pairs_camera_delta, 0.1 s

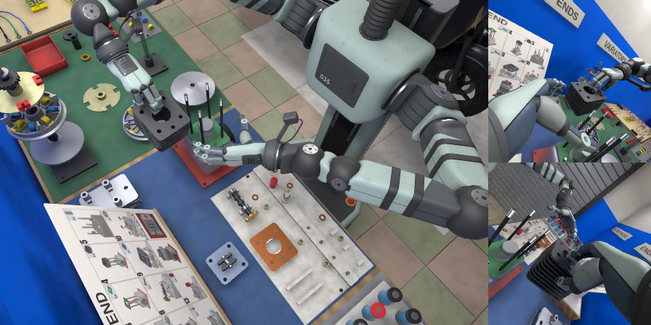R -205 -128 760, 14 64 76, 64 52 -56, 27, tips 12 20 104, 20 59 105, 6 59 106, -8 36 47. L -55 -68 736, -59 -61 52, 80 -51 31, 81, tips 13 21 98, 18 -99 98, 3 -100 99, -11 -100 96. Base. Camera 880, 4 -48 -88

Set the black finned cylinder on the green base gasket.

R: position x=+11 y=-27 z=-37 rotation rx=-1.0 ry=+0.8 rz=+0.3 grip=-15 thumb thumb_x=+4 thumb_y=+28 thumb_z=-10 index index_x=-1 index_y=-14 index_z=-4 middle middle_x=-2 middle_y=-17 middle_z=-8 ring ring_x=+0 ring_y=-1 ring_z=+1 | L: position x=+1 y=+0 z=+0 rotation rx=-0.1 ry=+0.0 rz=+0.0 thumb thumb_x=+0 thumb_y=+0 thumb_z=+0 index index_x=+0 index_y=+0 index_z=+0 middle middle_x=+0 middle_y=+0 middle_z=+0 ring ring_x=+0 ring_y=+0 ring_z=+0 | base forward=+0 left=+0 turn_left=+0.0
